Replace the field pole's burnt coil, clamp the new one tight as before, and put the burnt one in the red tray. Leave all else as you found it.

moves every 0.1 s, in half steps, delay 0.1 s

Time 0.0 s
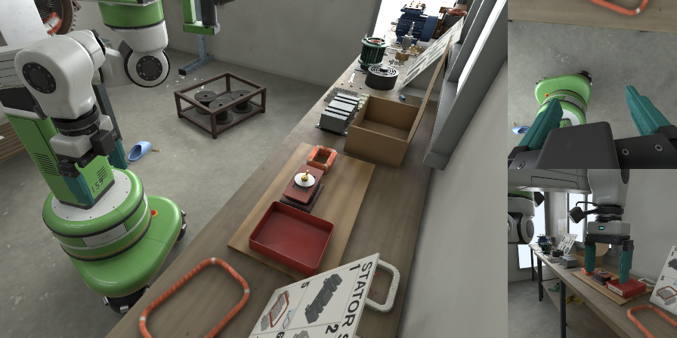C541 R425599357500600500472500404094e350560394

hold
R500496500
R500488500e500488500
R500474500e500474500
R500462500e500462500
R500454500e500456500
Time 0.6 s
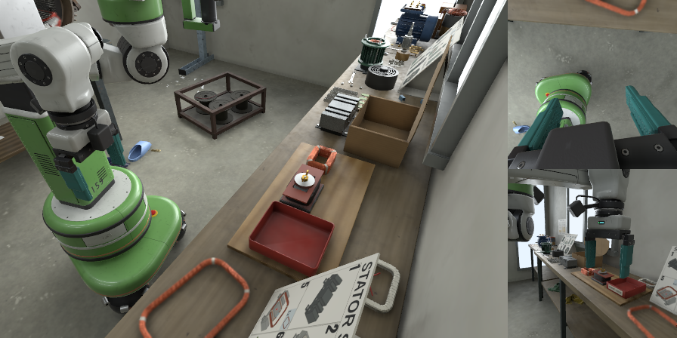C541 R425595357500600500472500404094e350557394

R500446500e500450500
R500446500e500450500
R500452500e500454500
R500458500e500458500
R500462500e500462500
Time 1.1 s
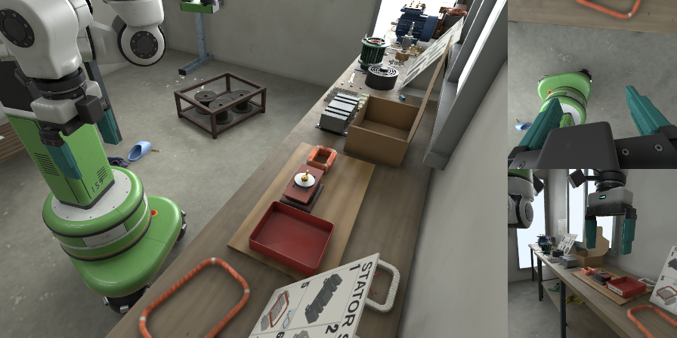C541 R425581357500600500472500404094e350544394

R500464500e500464500
R500464500e500464500
R500464500e500464500
R500464500e500466500
R498466501e500468500
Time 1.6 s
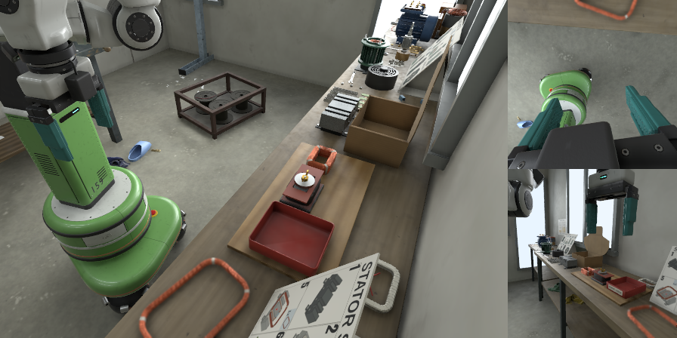C541 R425572357500600500472500404094e350534394

R498464501e500464500
R500460500e500460500
R500460500e500460500
R500460500e500460500
R500462500e500462500
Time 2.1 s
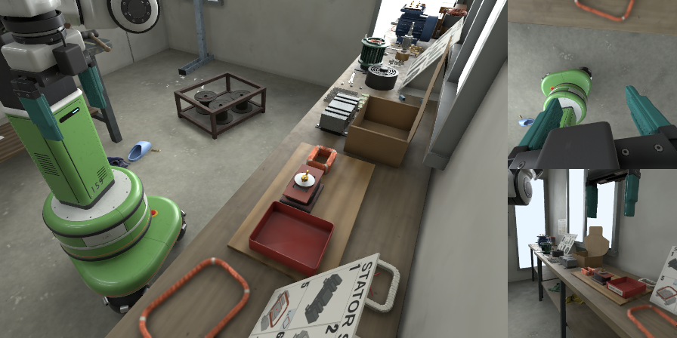C541 R425561357500600500472500404094e350524394

R500470500e500468500
R500480500e498476501
hold
hold
hold
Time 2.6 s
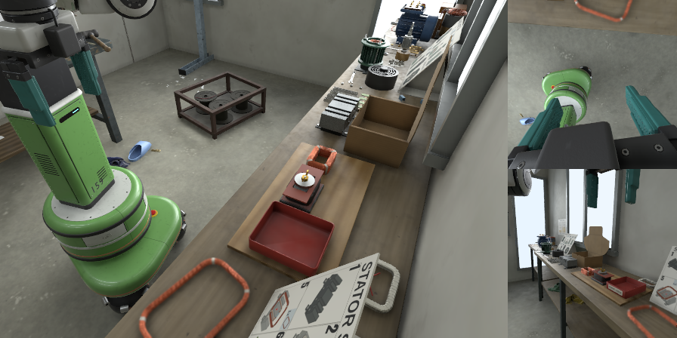C541 R425556357500600500472500404094e350517394

hold
hold
B500501500
B500506497
B500515494
B501525491
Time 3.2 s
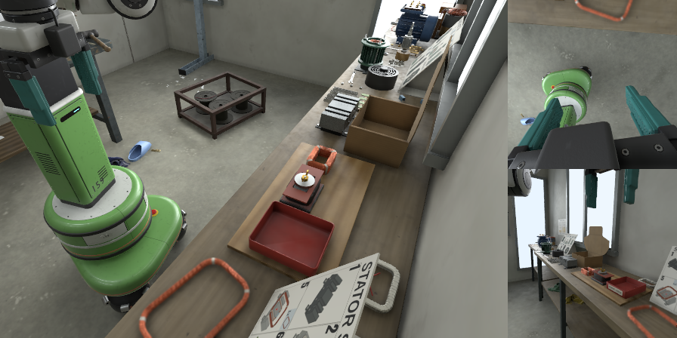C541 R424556359500600500471501404094e350517395

B501534487
B502541484
B502547481
B502552479
B502556478
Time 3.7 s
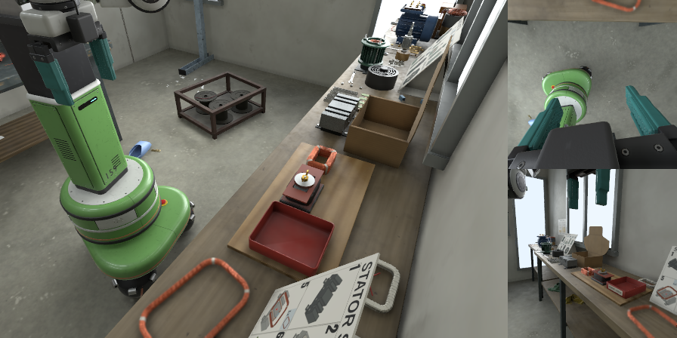C541 R425556375500600500466501406094e352517414

B502558477
B503558477
B503556478
B502553479
R500500500 B502548481
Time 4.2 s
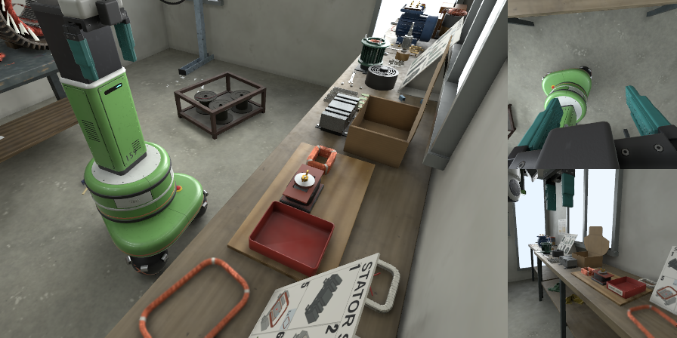C541 R427556398500600500458500409094e358517443

B501542484
B501535487
B501526490
B500516493
hold
